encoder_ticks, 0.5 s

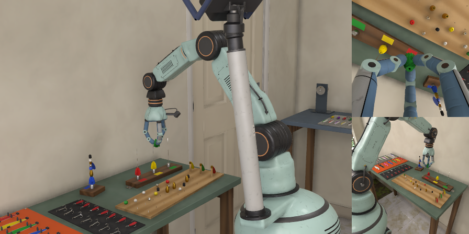R joints 5 22 92 1 59 -95, 503 -41 193, -1 1 -100, 0 100 1, 14, tips 0 -16 146, 12 6 146, -13 8 146. Torso joints 265. Base. Camera -676 1250 679, 62 -75 -22, -77 -63 -2
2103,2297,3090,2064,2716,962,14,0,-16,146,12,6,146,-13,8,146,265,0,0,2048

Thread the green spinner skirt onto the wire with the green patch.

2234,2441,2840,2078,2822,829,1,0,-10,144,4,2,142,-5,3,142,265,0,0,2048
